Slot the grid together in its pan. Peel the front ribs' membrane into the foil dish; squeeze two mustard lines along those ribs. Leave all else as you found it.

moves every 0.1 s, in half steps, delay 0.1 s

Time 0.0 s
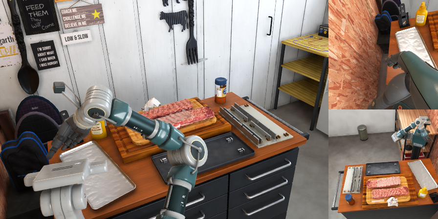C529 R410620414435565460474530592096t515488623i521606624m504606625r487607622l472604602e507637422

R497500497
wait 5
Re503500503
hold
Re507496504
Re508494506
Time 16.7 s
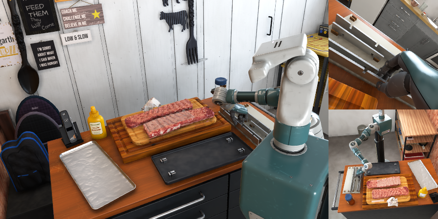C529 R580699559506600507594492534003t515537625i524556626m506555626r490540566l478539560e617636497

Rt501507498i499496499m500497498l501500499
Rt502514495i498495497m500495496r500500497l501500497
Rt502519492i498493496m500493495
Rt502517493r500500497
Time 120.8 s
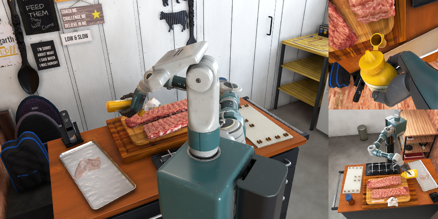C529 R442654537412527540504587451044t516515624i521574625m504575625r488573622l473570609e557631501

R521514490477516525500
R521516490476516526500
R520520489476514526500
R519522488478514527500t498513498i500491499
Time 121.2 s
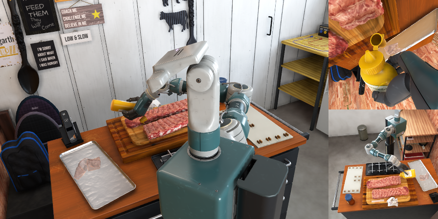C529 R446657536413519546484577438044t516515624i521574625m504574625r488573622l473570609e565631499

R517526486480514528500
R517526489481512527500
R511514492488508517500
R504502496
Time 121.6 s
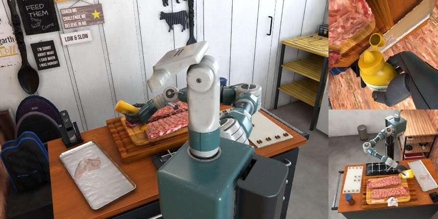C529 R450663534415510552463561429044t516515624i521575626m504574625r488573622l473570609e573631496

hold
Rt497513498
hold
hold
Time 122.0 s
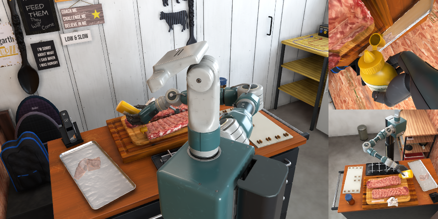C529 R450663534416508553461559429044t516515624i521574626m504574625r488573621l473570609e574631495

hold
R499496496
hold
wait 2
R514492503t497520496i500487497m500493498
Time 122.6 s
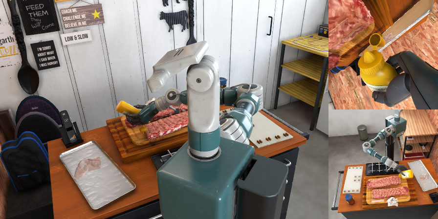C529 R450663534416509553461559429044t516515624i521574626m504574625r488573621l473570609e574631495

R528490512t498526495i500485497m501491498r500496499
R536490518t498526494i499484496
R535490516t499527494l500499500
R535492516m500491498
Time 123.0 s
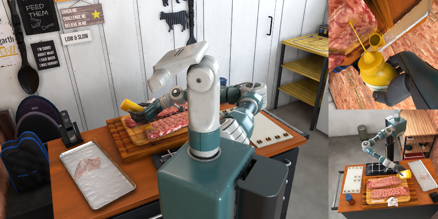C529 R456662537416509553461559429043t515516624i521574625m504574625r488573621l473570609e577629494

R532496516
R534496518
R534498518
R535498519
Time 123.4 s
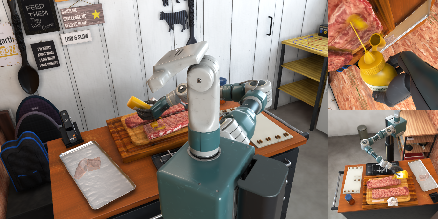C529 R464662541416509553461559429043t515516624i521574625m504574625r488573621l473569609e581626492

R534496518
R535496516
R535496516
R535498516
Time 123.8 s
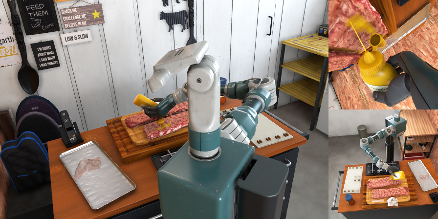C529 R471662546416509553461559429043t515516624i521574625m504574625r488573621l473569609e584623490

R534498518
R532498516
R535496516
R535496516
